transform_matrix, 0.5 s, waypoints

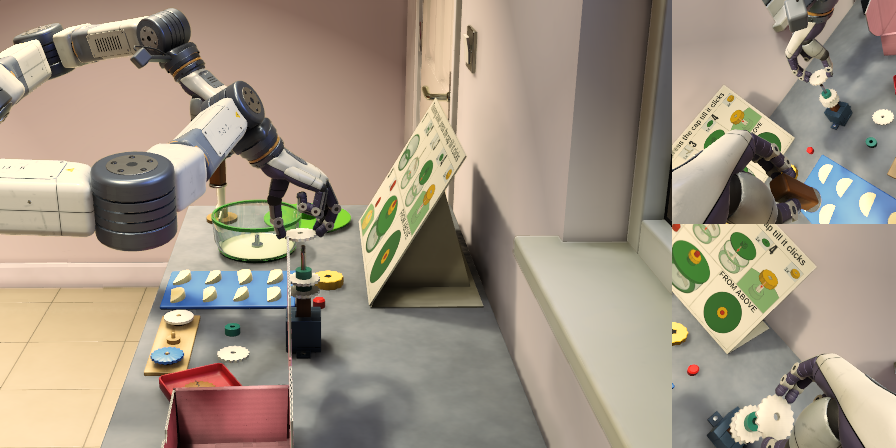R 598 99 203, 0 0 -100, 96 26 0, 45, tips 15 15 125, 23 75 126, 6 75 125, -10 42 59, -22 40 54. L 449 325 266, 0 0 -100, -91 42 0, 18, tips 15 -30 124, 24 -63 125, 6 -64 125, -10 -43 56, -22 -42 51. Base. Camera 622 -1368 736, 2 94 -34, 100 -2 0
right matrix: -0.265 0.964 0.001 0.598 0.964 0.265 0.001 0.099 0.001 0.001 -1.000 0.203; gripper: 0.045; thumb: 0.015 0.015 0.125; index: 0.023 0.075 0.126; middle: 0.006 0.075 0.125; ring: -0.010 0.042 0.059; little: -0.022 0.040 0.054
left matrix: -0.420 -0.907 0.004 0.449 -0.907 0.420 0.001 0.325 -0.003 -0.003 -1.000 0.266; gripper: 0.018; thumb: 0.015 -0.030 0.124; index: 0.024 -0.063 0.125; middle: 0.006 -0.064 0.125; ring: -0.010 -0.043 0.056; little: -0.022 -0.042 0.051
base: 0.000 0.000 0.000

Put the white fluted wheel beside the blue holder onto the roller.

right matrix: -0.266 0.964 0.003 0.602 0.964 0.266 0.003 0.100 0.002 0.004 -1.000 0.195; gripper: 0.030; thumb: 0.015 0.022 0.124; index: 0.023 0.071 0.125; middle: 0.006 0.072 0.125; ring: -0.010 0.041 0.060; little: -0.021 0.040 0.053
left matrix: -0.420 -0.907 0.004 0.449 -0.907 0.420 0.001 0.324 -0.003 -0.004 -1.000 0.266; gripper: 0.003; thumb: 0.017 -0.048 0.118; index: 0.022 -0.052 0.122; middle: 0.006 -0.056 0.122; little: -0.021 -0.041 0.052
base: 0.000 0.001 0.000
